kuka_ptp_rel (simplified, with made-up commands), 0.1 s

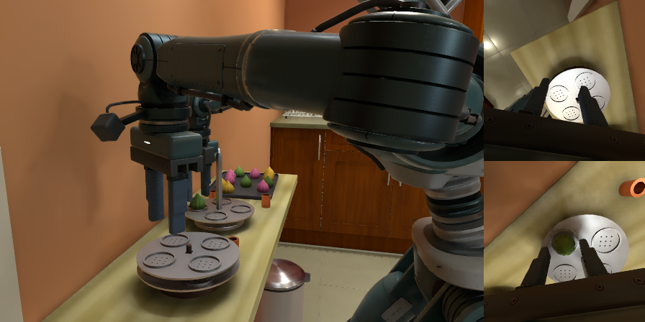R joints 96 7 -103 74 -80 80 -92, 500 10 928, -1 0 -100, -39 -92 0, 46. L joints 110 73 -102 110 -83 93 -88, 408 358 1004, 2 0 -100, 82 -57 2, 46. Torso joints 380. Base. Camera 188 800 1188, 24 -95 -21, -97 -25 1

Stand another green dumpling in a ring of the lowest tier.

R: PTP_REL {A1 1.36, A2 2.15, A3 0.59, A4 2.21, A5 0.43, A6 0.94, A7 -0.19}
L: PTP_REL {A1 0.00, A2 -0.05, A3 0.00, A4 -0.03, A5 0.01, A6 0.01, A7 0.02}
